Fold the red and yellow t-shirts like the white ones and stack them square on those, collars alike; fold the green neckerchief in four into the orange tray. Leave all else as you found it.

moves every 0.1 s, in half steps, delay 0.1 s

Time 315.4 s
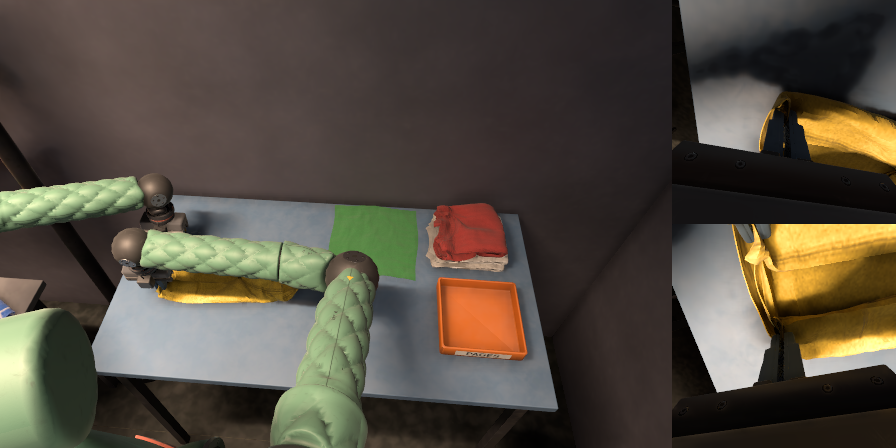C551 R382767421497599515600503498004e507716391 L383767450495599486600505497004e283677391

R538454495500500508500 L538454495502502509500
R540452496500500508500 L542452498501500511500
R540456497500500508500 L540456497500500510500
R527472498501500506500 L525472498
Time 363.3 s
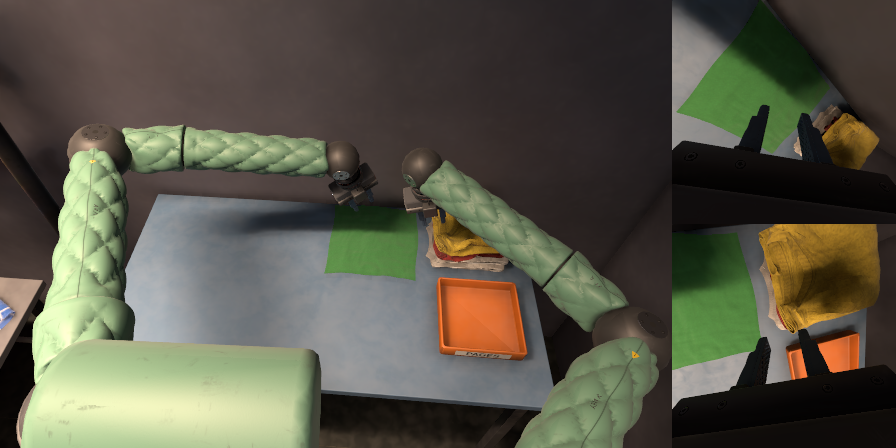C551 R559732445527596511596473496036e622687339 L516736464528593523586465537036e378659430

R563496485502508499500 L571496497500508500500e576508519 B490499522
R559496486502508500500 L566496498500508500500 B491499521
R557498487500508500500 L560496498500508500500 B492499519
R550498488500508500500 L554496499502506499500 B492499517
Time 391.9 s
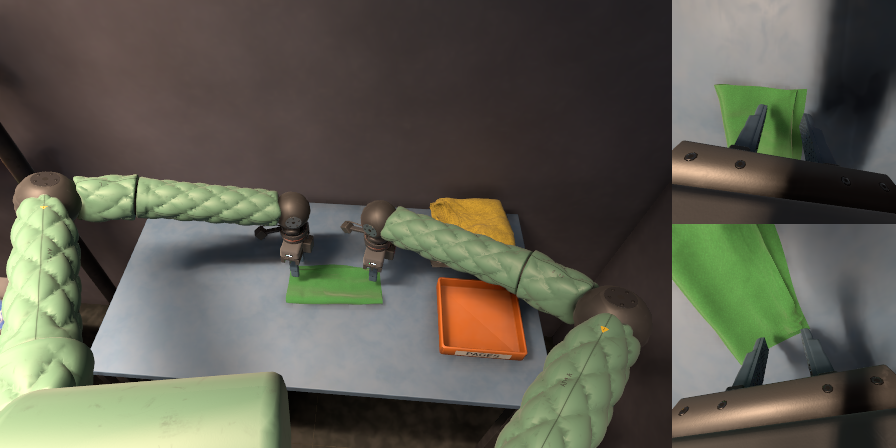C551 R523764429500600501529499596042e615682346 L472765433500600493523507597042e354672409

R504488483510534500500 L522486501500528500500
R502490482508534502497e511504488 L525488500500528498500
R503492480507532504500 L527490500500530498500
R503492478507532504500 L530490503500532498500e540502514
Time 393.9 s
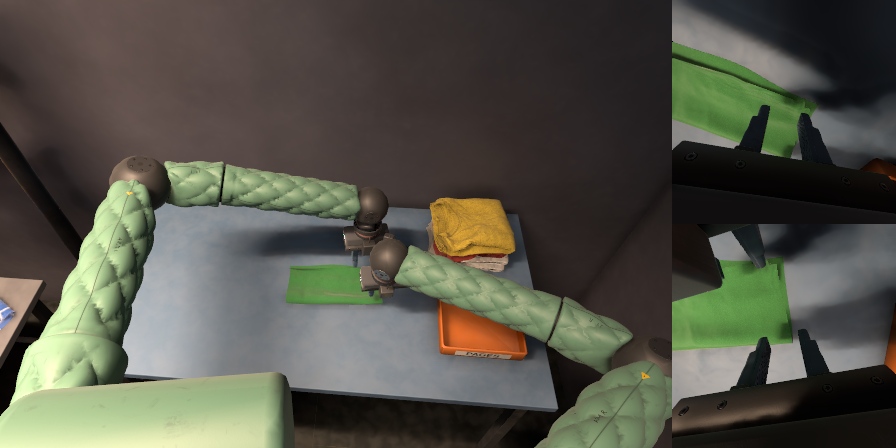C551 R525763411497597522600501507036e629692328 L517763434496600494599504509036e397671420

R498516493501514504500 L539520491500520500500
R497518497 L514522495
R496512499 L498516500
R496502499500500500500
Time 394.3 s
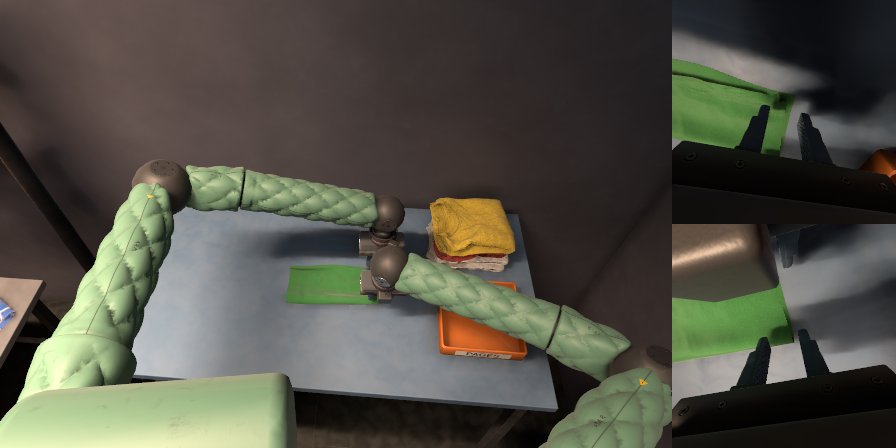C551 R525766410496597523600504498036e629696326 L525767432495600494600505497036e407674420

hold
hold
hold
hold
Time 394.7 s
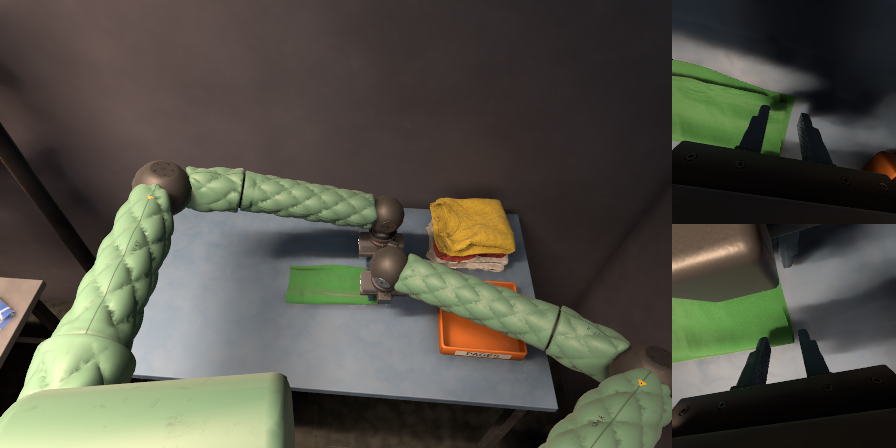C551 R525767410496597523600504498036e629696326 L525768432496600495600504497036e407675420

R496496501 L496496499
L494496499
hold
hold
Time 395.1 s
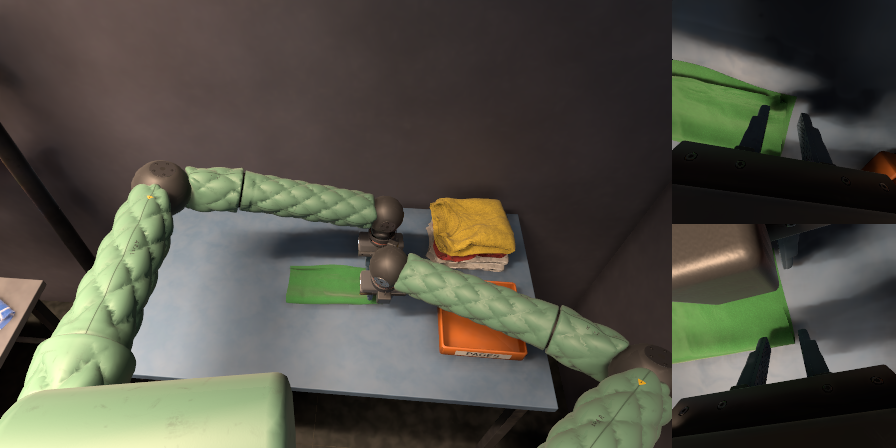C551 R525767411496597523600504498036e628696326 L524768432496600495600504497036e407675420

hold
R498500500 L498500500
R498504500 L498502500
R498506500 L496504499
R498508500 L496506499
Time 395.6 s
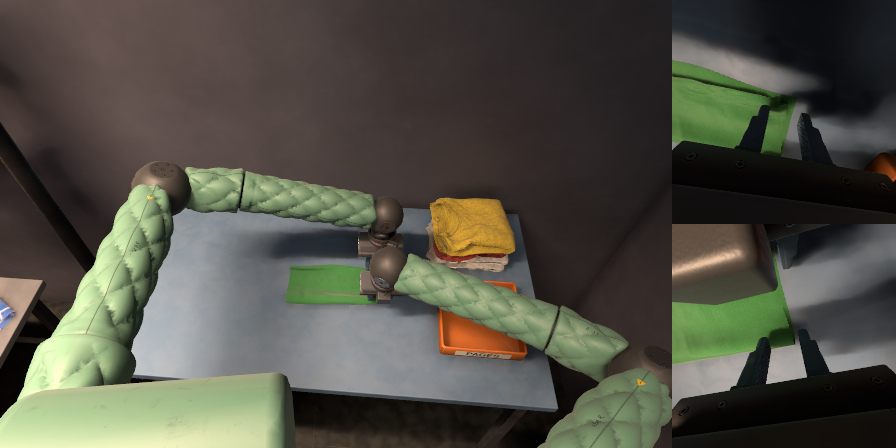C551 R525768411496597523600504498036e628697326 L524769432496600495600504497036e407675420

R498508500502500500500 L496506499
R498508500 L498506500
R498508500 L498506500
R498510500500500498500 L497506497
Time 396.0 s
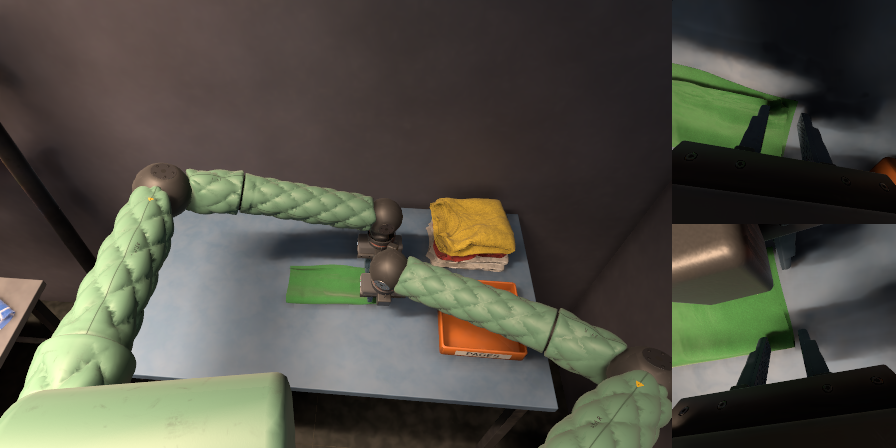C551 R525770411496597524600505498036e628698326 L524771433496600495600504497036e407676420

R498510500 L496508499
R496508499 L496506499
R496504499502500500500 L496504499
R498502500
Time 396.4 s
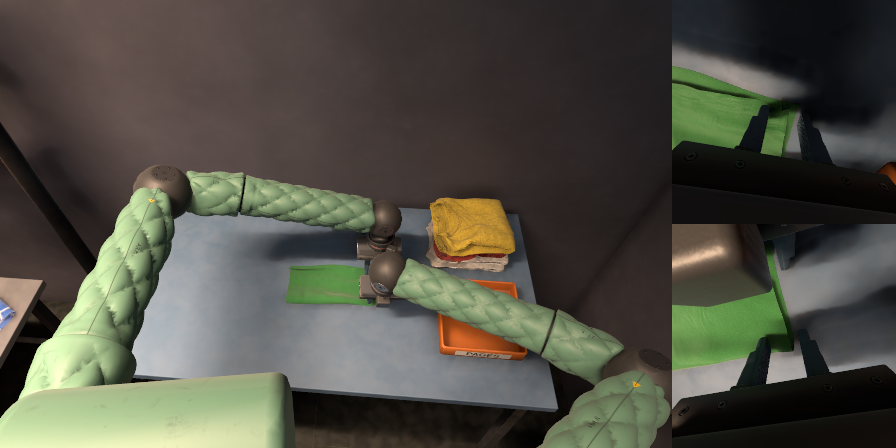C551 R524772411497597524600504498036e628699326 L524773433496600495600504497036e407678420

hold
L498502500
L498500500500500500497
hold
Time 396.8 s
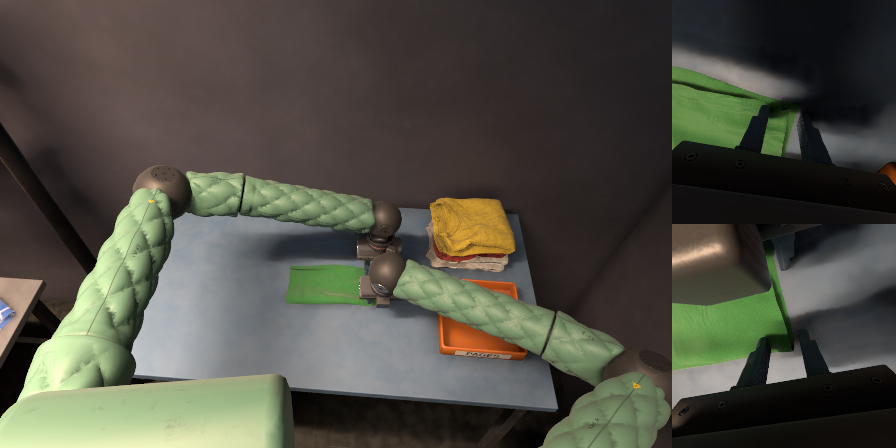C551 R525772411497597525600504498036e628699326 L524773433496600495600504497036e407678420

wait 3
R496502499500500500496
R496502499500500502491 L496500499502500500493
hold
R494500499501500502491 L496500499500500502488
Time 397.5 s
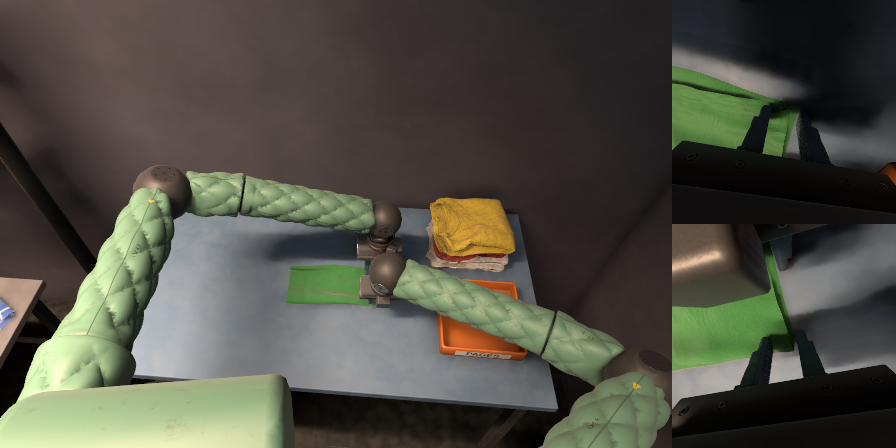C551 R525772411496597524600504498027e628699326 L524773433495600495600504497026e407678420

R492500498501500502500 L496500499
R494500499500500502492 L496500499500500502493
R494500499499500504500
R494500499501500504497 L497500497500500500497
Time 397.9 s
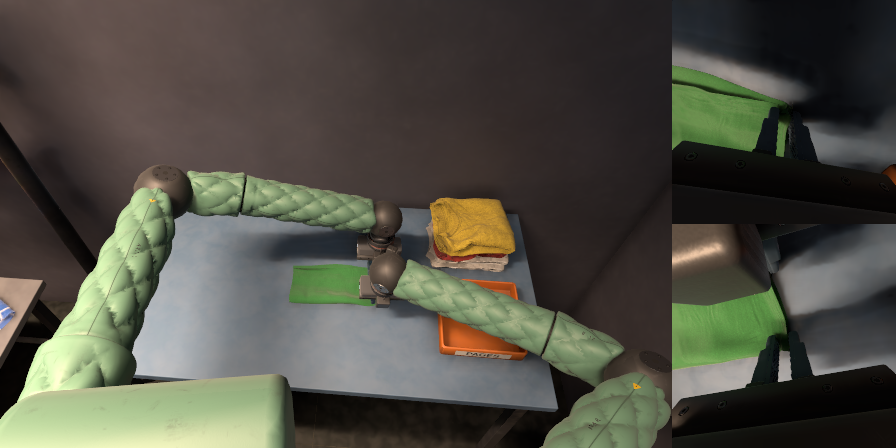C551 R524772411495597524600505498014e628700325 L523773433494600495600506497014e407678420

L496500499500500502500
R496502499500500500494 L496502499500500502494
R496502499500500502494 L496500499500500502494
L494502499
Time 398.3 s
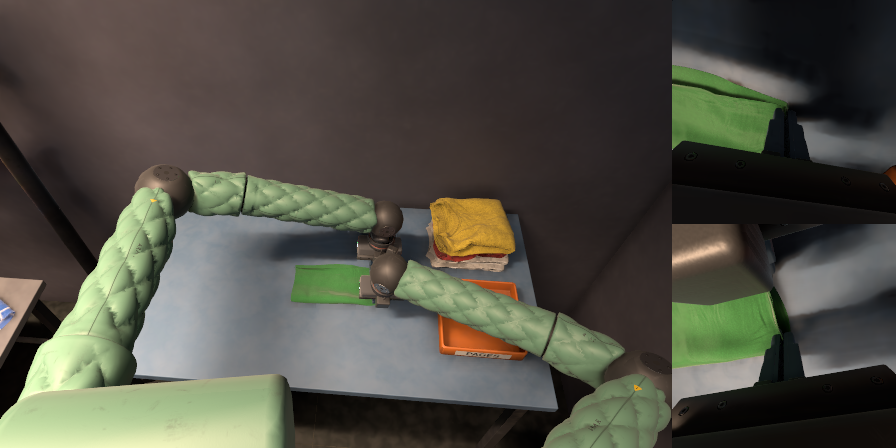C551 R524772411494597525600507498003e628700325 L523773433493600495600507497003e408677420

hold
hold
hold
R488490499499500496500e491490518 L488488499501500496500
R480476499500500492500e482486531 L480474499499500494500
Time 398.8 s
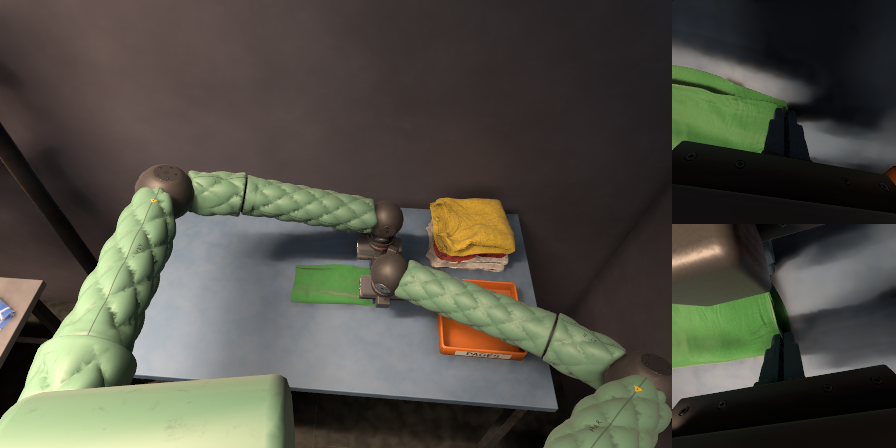C551 R524772411493597525600508498003e628700325 L523773433492600495600508497003e408677420

R473468500500500490500 L475468500500500490500
R474470498499502489500 L473468500500500490500
R474470498499502489500 L473468500499500489500e459492498
R471468499500502490500 L473466500499500487500
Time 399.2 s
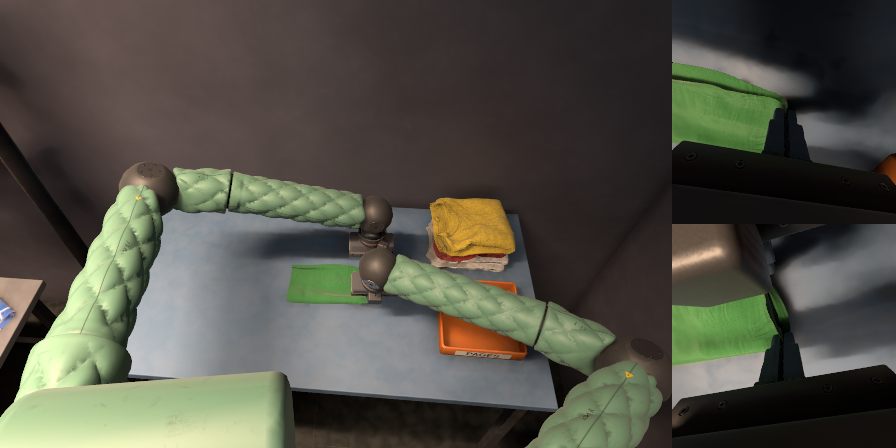C551 R519768412499597524600501497003e624697331 L518768433498600495600502497003e399675420

R471468499501502488500 L471468499499500487500
R469468501499502485500 L469468499499498487500
R469466501499500485500 L469468501499498487500
R467466500499500485500 L467468500499500485500
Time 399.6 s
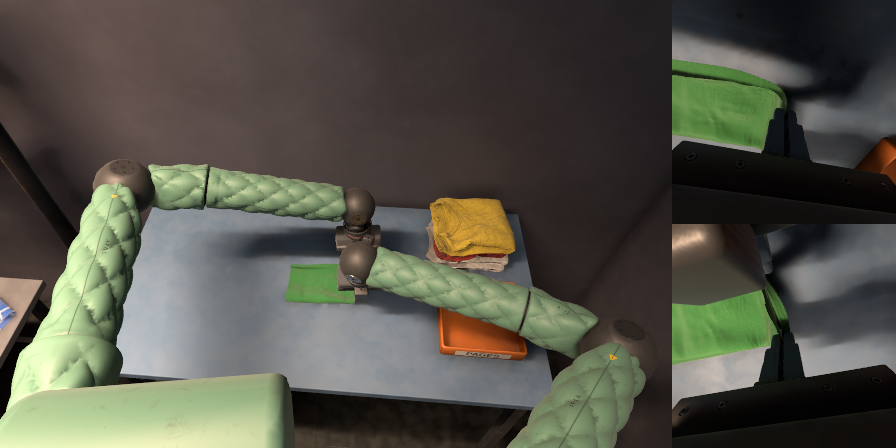C551 R514762412507597524600494496003e618694339 L513762433506600494600494497003e387673419

R467466498499502485500e457478547 L467466498499500485500
R467466498499502485500 L467466498499500485500
R466468498499502485500 L467468500499500485500
R465474500499502485500 L467474500499500485500
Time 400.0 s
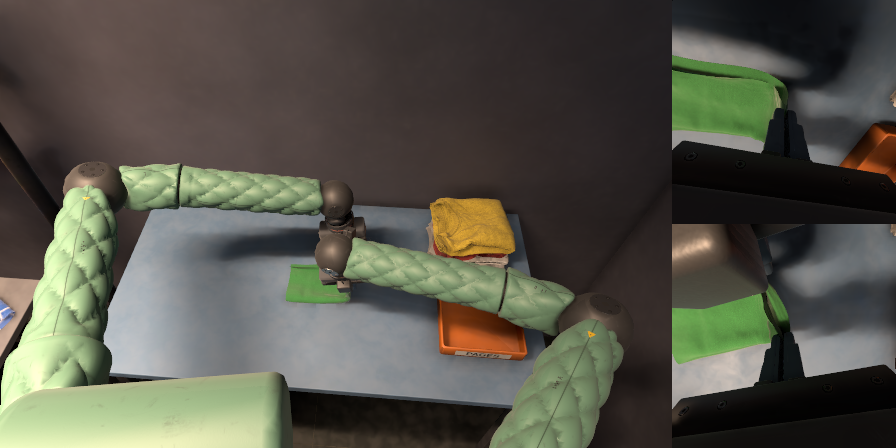C551 R506754412519595524598481495003e610689349 L505754433518598494598481498003e373672416

R467480500499502485500 L467478500499500485500e450506484
R467484500499502485500 L467484498499500485500e451510482
R466492498499502485500 L467492500498498483500e451516480
R466502498500502484500 L467504498498500485500
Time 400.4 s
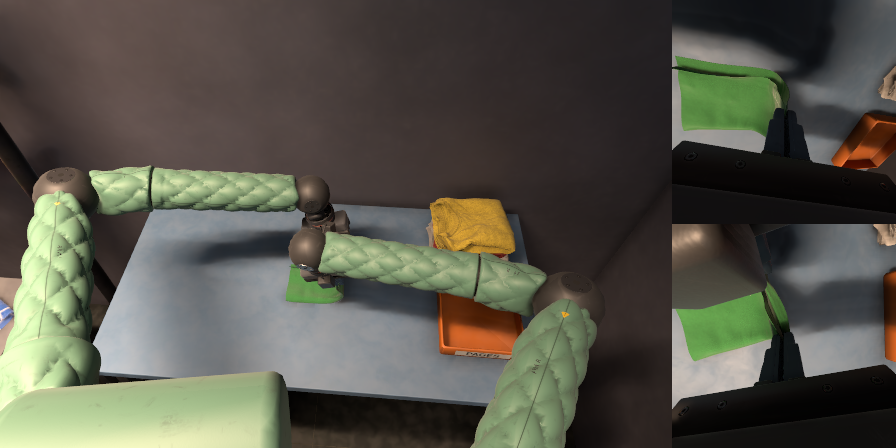C551 R499750412528593523596472494003e600686357 L499750434528596494596472498003e360672412

R467512498500502484500e440482541 L467512500499500485500
R467518500501502486500e440462543 L467518500499500485500
R467522500501502486500e434456543 L467522498499500485500
R468524496499502485500e428460542 L468524496499500485500
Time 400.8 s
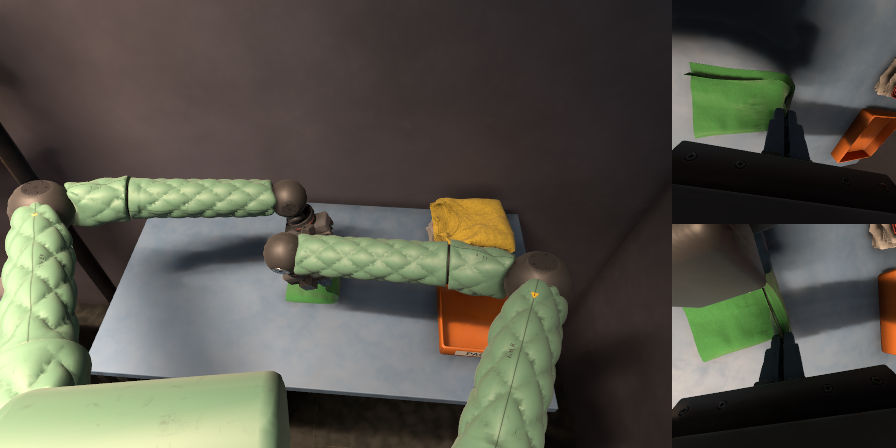C551 R491753413541588523591460492003e588681366 L490753434540591493592460499003e349676406

R469524499499502485500e429460538 L469524499499498485500
R469524499499502487500e425466535 L471524499499498485500
R471524499499502487500e431484528 L473524500499500485500
R474522498501502488500e432492524 L474524498499500487500
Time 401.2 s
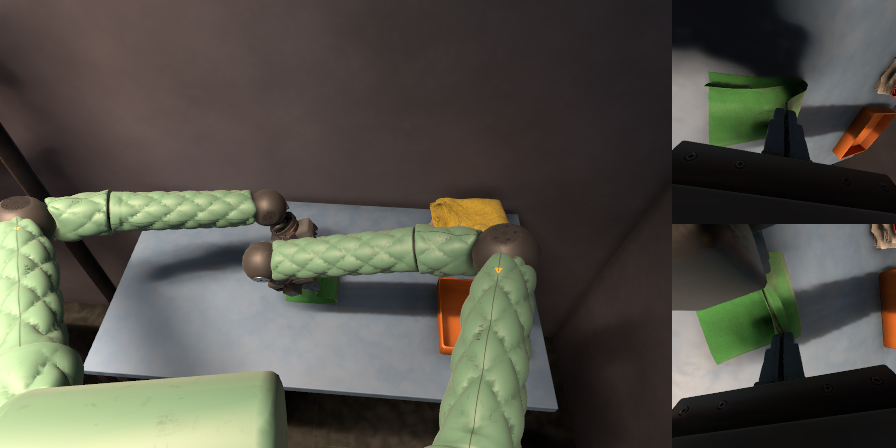C551 R484759413550584522586450491003e572671374 L483758434550586492587450500003e339681400

R484514496e457496514 L484512498
Re484502504 L497502497500500498500
hold
hold
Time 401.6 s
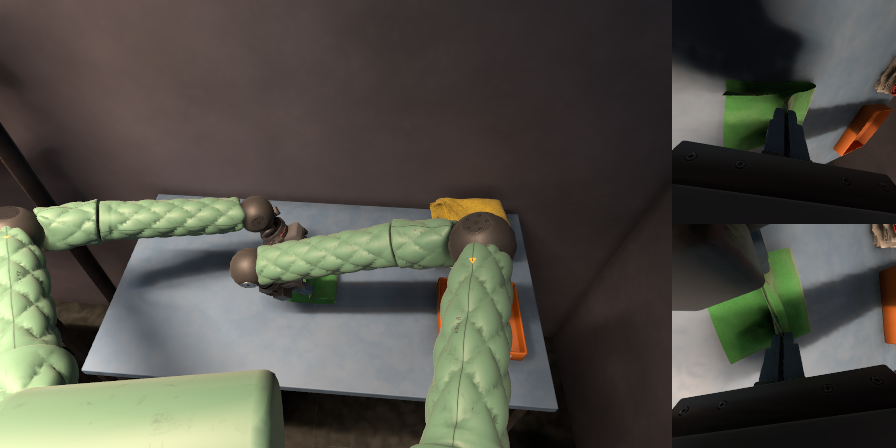C551 R480762413555580522583445490003e564669377 L480762434555583492583445500003e335683397

hold
hold
R494496499499500498500 L494496499500500498500
R490498500 L492498500
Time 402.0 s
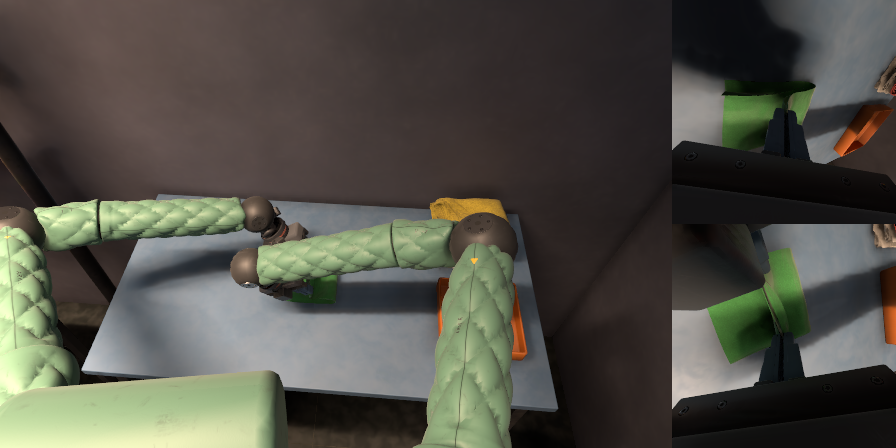C551 R480762413555581522583446490003e564669377 L480762434555583492584445500003e335683397

R485498501501500496500 L487498501501500496500
R484500500501500494500 L485498501499500494500
R482500500499500494500e458494512 L484500500499500494500
R480502499499500494500e453484513 L483502502499498494500
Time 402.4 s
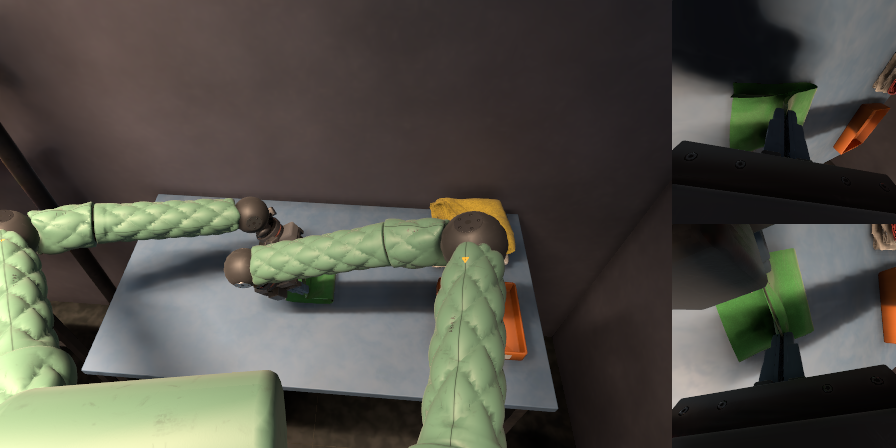C551 R477762414557579521582444491003e559670379 L477762435557582492582443500003e332684395

R482502500501502494500e454488511 L485504502501500494500
R484506500501502496500e456492510 L485506501501500494500
R485508501499500496500e459500508 L488508499499500496500
R486512499499500496500 L488512499499500496500
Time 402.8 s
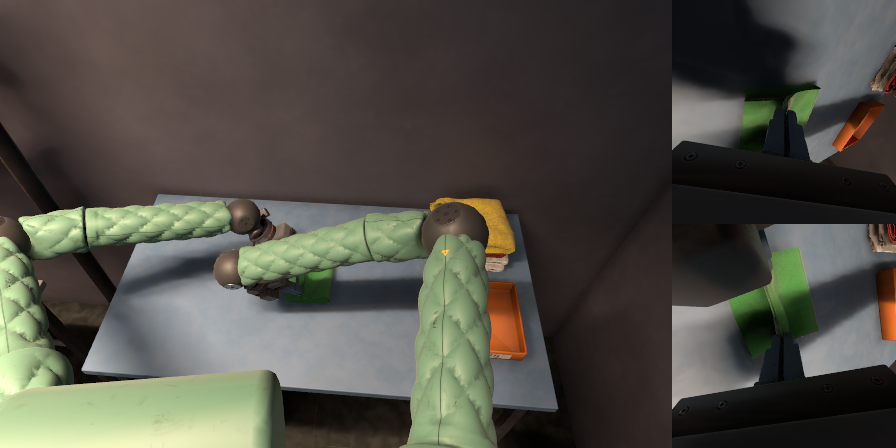C551 R473763414561576521579440490003e551666381 L474763436561579492579439499003e328686392

R488512499501500496500 L487510501
R490514500501500496500 L490512500501500496500
R492510498 L494510499
R497506497 L497506497
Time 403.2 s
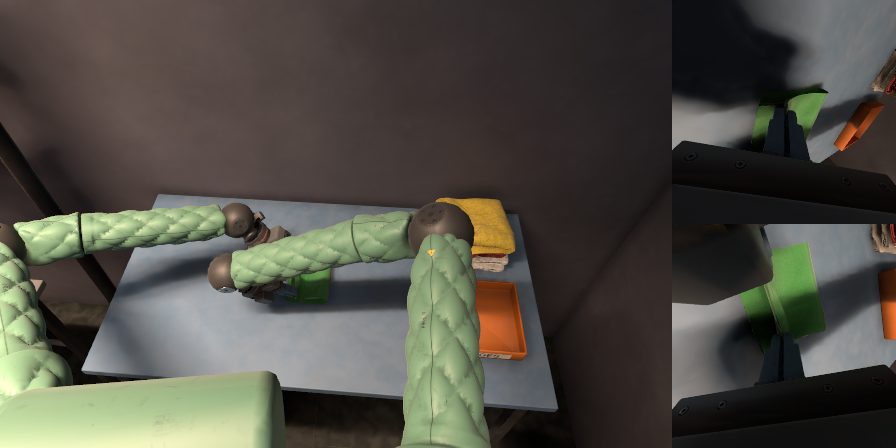C551 R470767415564574521577437490003e545668382 L470767436563577492577436500003e326688390

hold
hold
L500498498
hold
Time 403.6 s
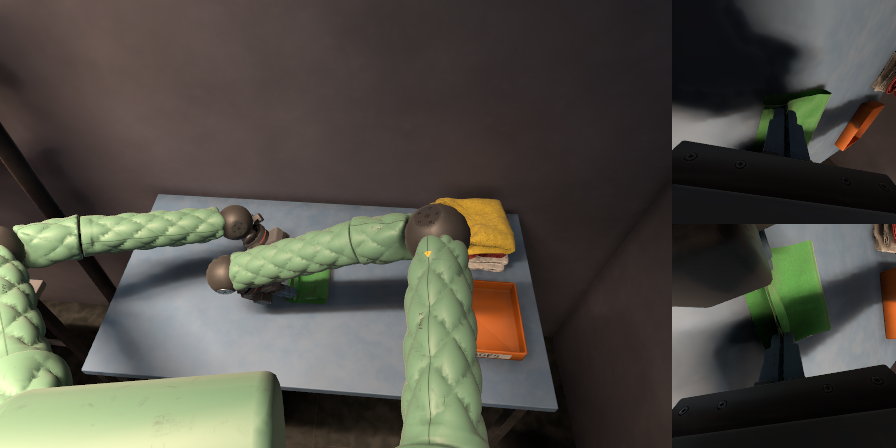C551 R469768415564574521577437490003e544669382 L470768436564577492577436500003e326688389

hold
hold
L503496497
R503498497 L505496497
hold
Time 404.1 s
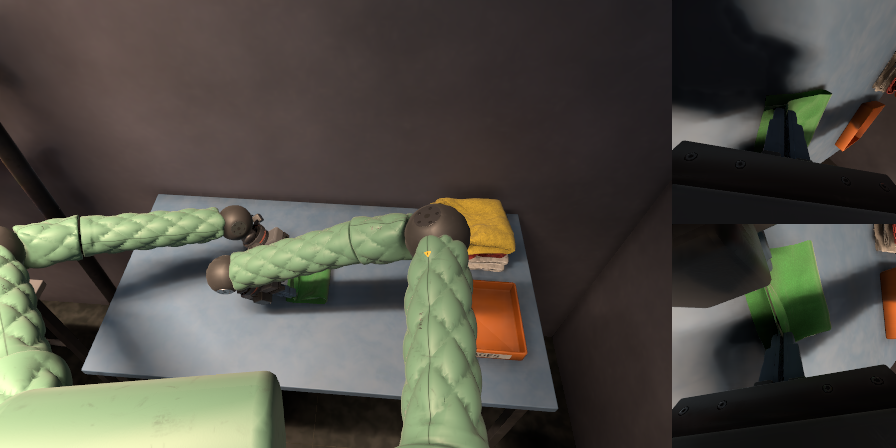C551 R469768415564574521577437490003e544669382 L470768436564577492577436500003e325688389

hold
hold
R499498498 L499498498
R497500497 L499500498
R497500497 L499502498
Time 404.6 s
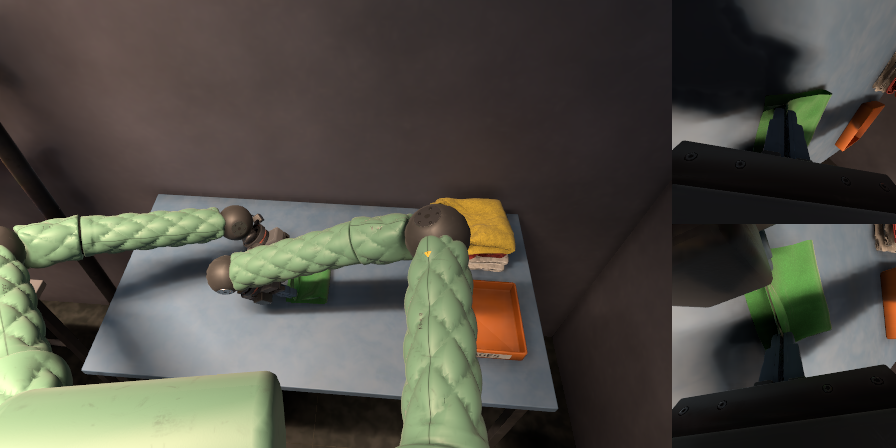C551 R469768415564574521577437490003e544669382 L470768436564577492577436500003e326688389

R499500498500500498510 L498502500500500500509
R500494498 L502496499
R505490497500500500518 L507490498500500500517
R509488496 L509488498
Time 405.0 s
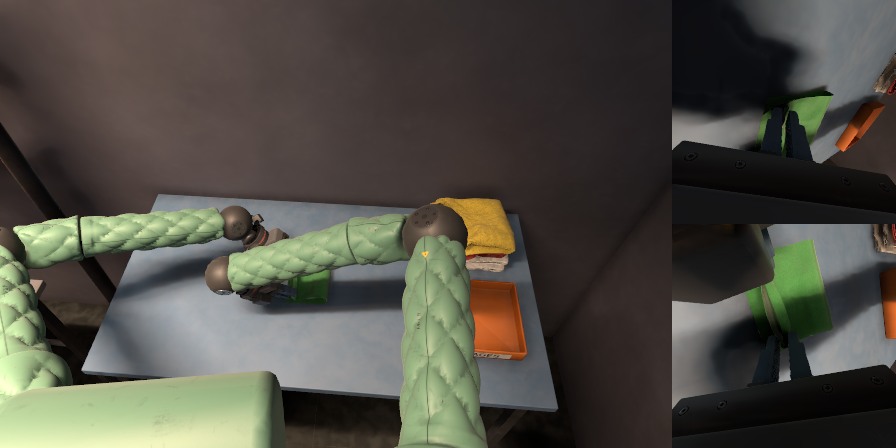C551 R469768415564574521576436490020e543669382 L470769436564576492577436500017e326689389

R509490496 L509490498
hold
R502494499500500500506 L503496497500500500507
R500496498501500506500 L501496496501500504500
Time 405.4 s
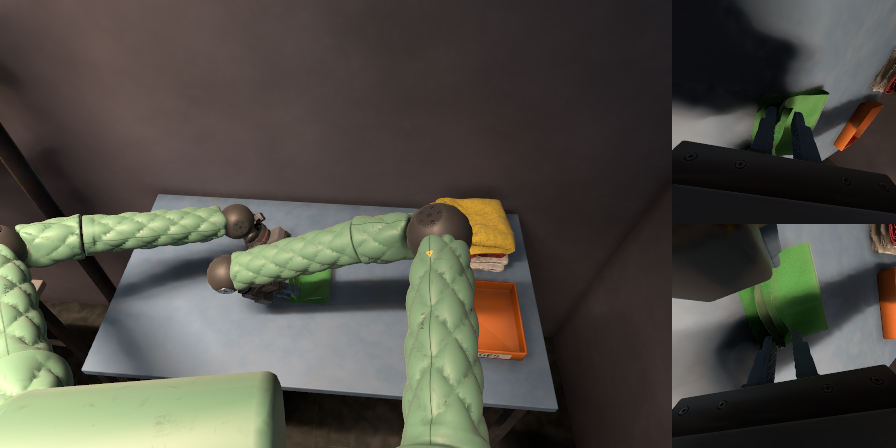C551 R470767414564574521577436490021e545668382 L471768436564577492577436500020e326689390

R499496498499500512507 L499494496501500513507
R497496497500498518500 L497492497502500519500e520484519
R492496498501498521506 L492494498501500521506e523478522
R490498498501498523500 L490494498501500523500
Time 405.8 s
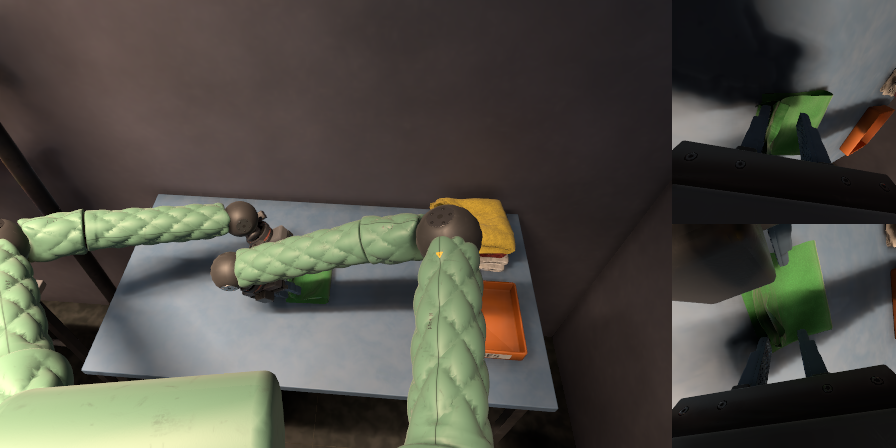C551 R469767415556580521583444491039e549668381 L470767436556582492583444500039e328686392

R490498500501496523505 L488496497500500525505
R488496499501496523500e533508492 L488496497500502525500
R488494499501498523500 L488494499501502523500
R490494500500498518500 L490496500502500517500
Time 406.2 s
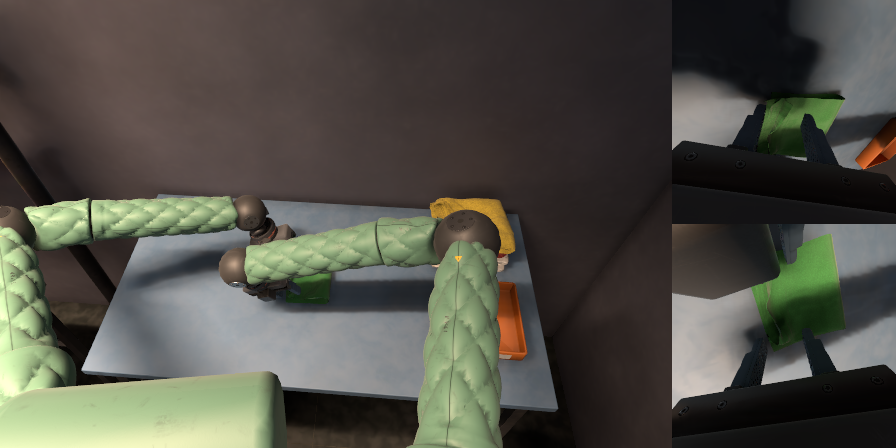C551 R466767415541588523591459493045e557670379 L468767436541591492591459499045e332681396

R494496499500498510500 L494496499501500513500
R497498497501500506500 L497498497
R499498498
hold
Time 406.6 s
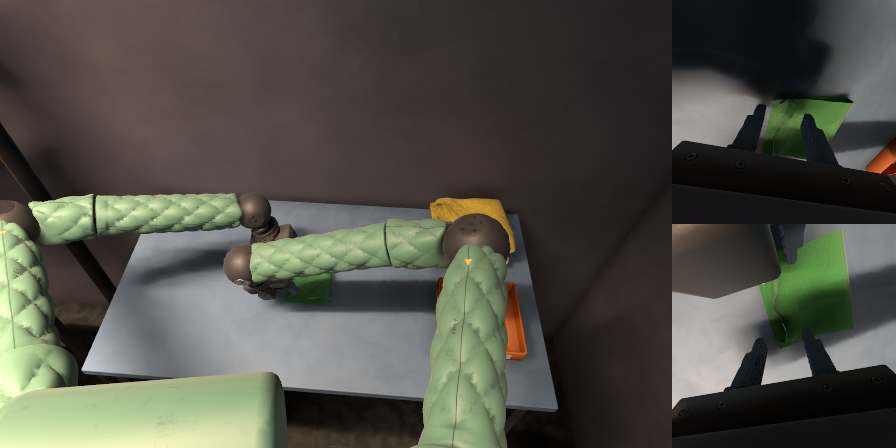C551 R465767415534591523594466493045e561671378 L466767437534594492594466499045e334679397

hold
hold
hold
R507496498501498504500 L507496498501500506500
R511496499501498511500 L511498497501500513500
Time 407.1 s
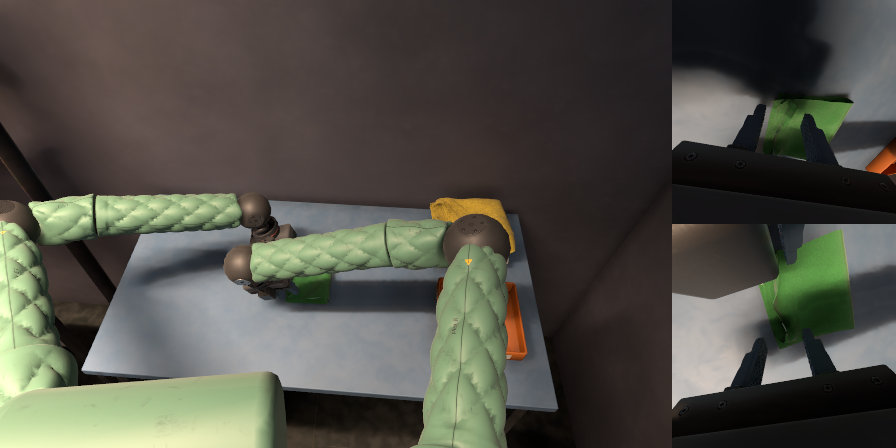C551 R465767415534591523594467493045e562671378 L466767437534594492594466499045e334679398

R515498499500498518500 L514500495502502517500
R513500499501498523500 L514502495501502523500
R509502498500496525500 L509504496500500525500
R503504497500496525500 L502506499502500525500e552488529
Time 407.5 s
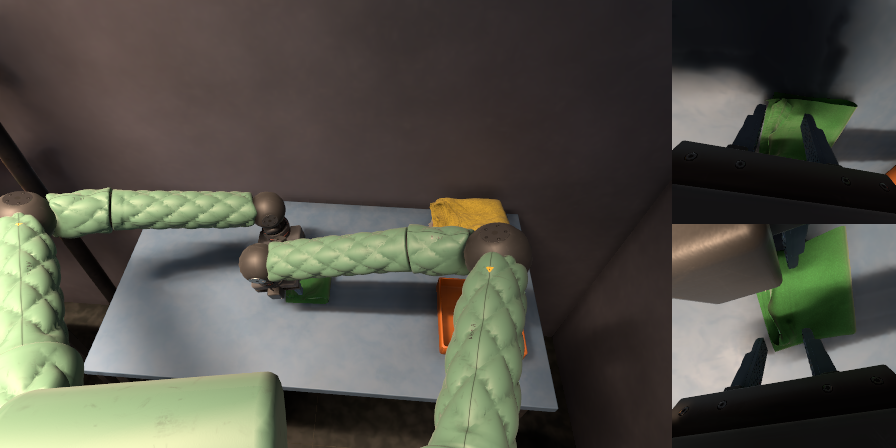C551 R468767415521595524598480495045e571673375 L469767436520598492598480498045e341678402

R497506497502496525500 L494508499502500525500
R492508498503498523500 L493508496500502525500
R486508499500498518500e517526488 L486506497500502518500
R482504498500498510500 L484502498501500511500
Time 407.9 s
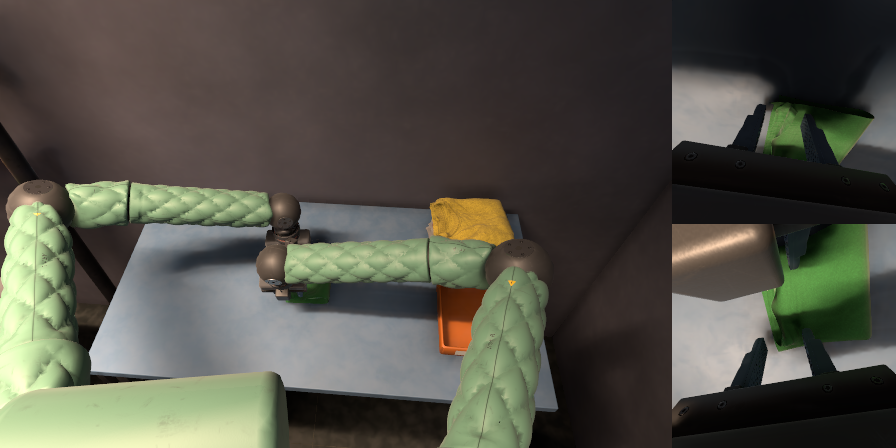C551 R467769415503597524600498497045e581679370 L468770436502600493600498497045e350675407

R480500497501500504500 L478500499501500506500
R478500497501500502500 L478500499
R480498499 L480498499
R480496499500500502500 L480498499
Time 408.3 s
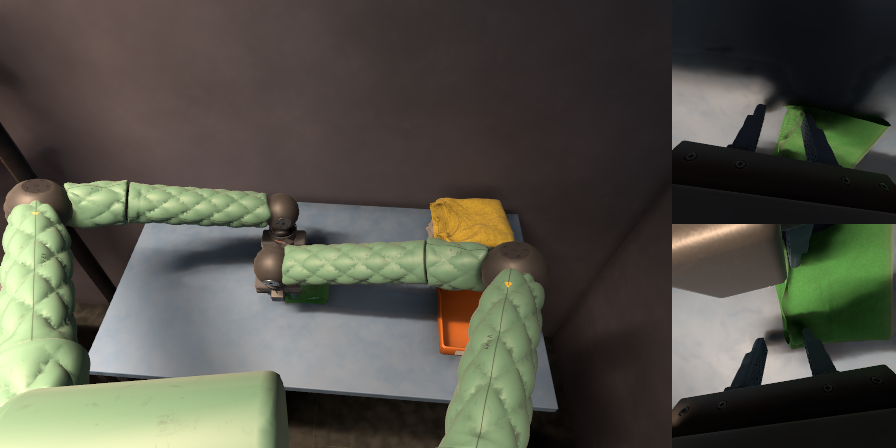C551 R462770415500597525600501498045e580681370 L463771437498600493600501497045e350674407

R480496499 L480496499
R480496499 L480494497
R480494499 L480494497
R480494499 L480494499
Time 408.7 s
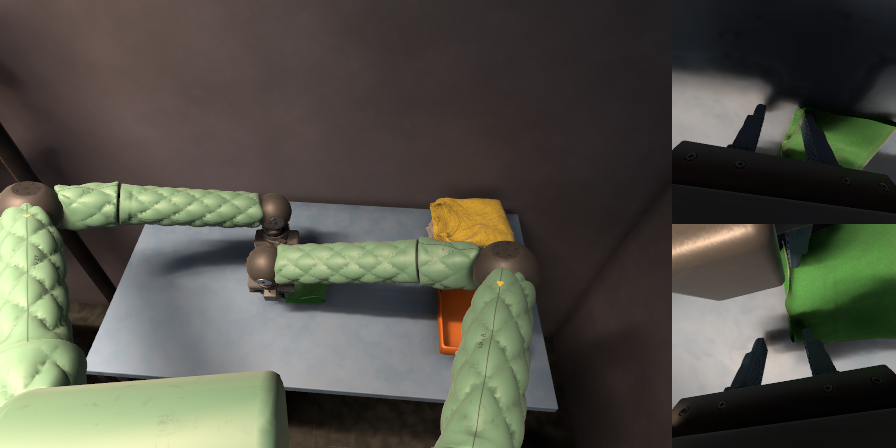C551 R458770416499597524600502497045e576682371 L458770437498600493600501497045e346674405

R484494498 L486494499
R490496498 L490496498
L496496499
hold
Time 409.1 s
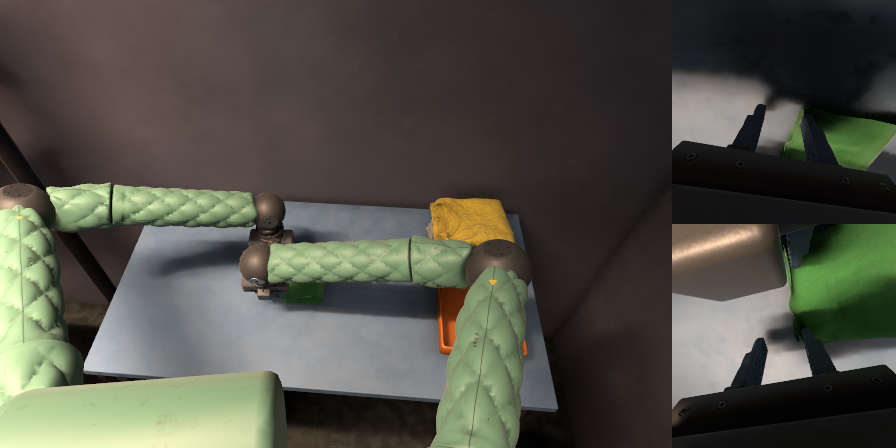C551 R454769416499597524600502497045e573683372 L455770437499600493600501497045e343674403

R500496498
Re491498504
hold
hold
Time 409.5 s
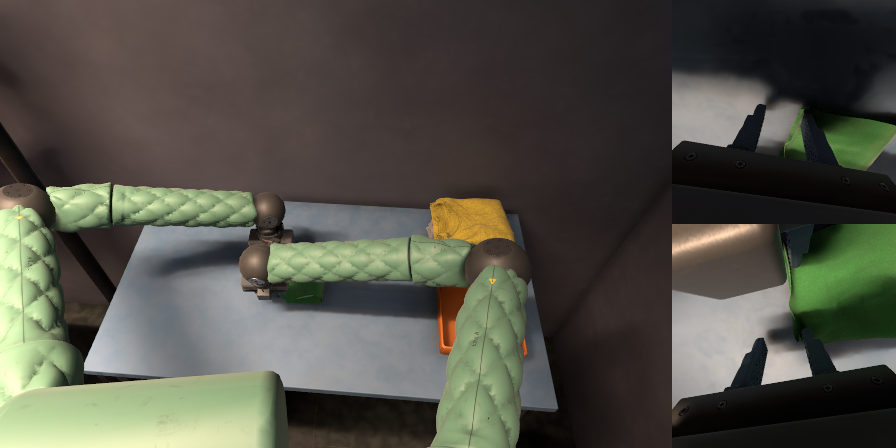C551 R454769416499597524600502497045e573682373 L455770437498600493600501497045e342674403

R504496499499502496504 L503496497501500496504
R508494500499502489508 L507494498500500490508
R510494500498504483500 L511494499500502484500
R512496501498504481504 L515494498498502481503
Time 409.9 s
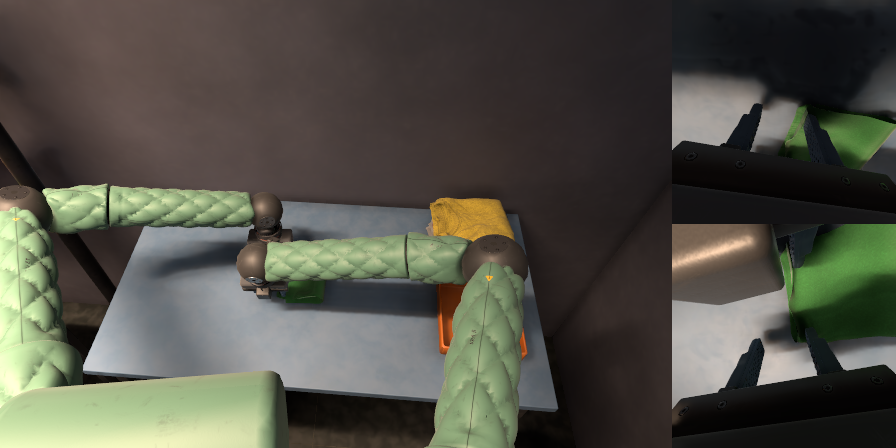C551 R455769416504597523600496496053e571681374 L456770437504600493600496497053e341674402

R515498499498504481500 L517494498498500481500e491510494
R519498498498504481500 L519496497500500482503
R518498500499502485500 L519500497499500485500
R518500500499502487504 L519502497499500487500
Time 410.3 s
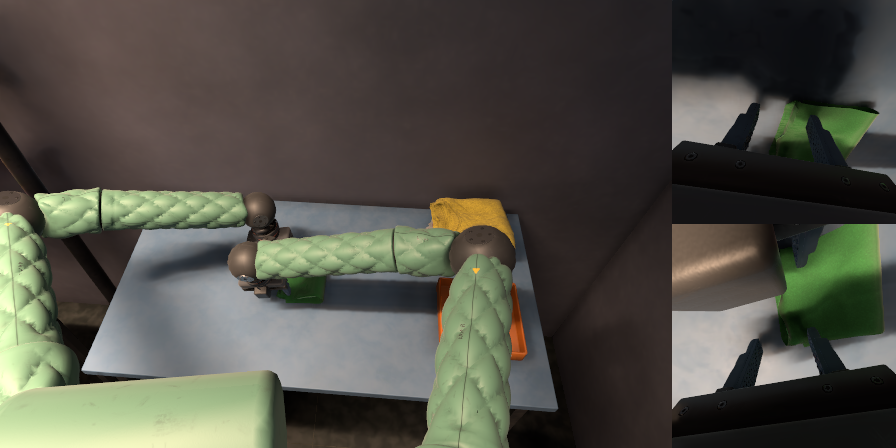C551 R458769417519596522598483493057e565677376 L460769437517598492598482496059e337675400

R519502498500502490500 L521500497500500490500
R517502496500500492500 L519498497502500492500
R517500496 L520498495
R517498496 L518500494
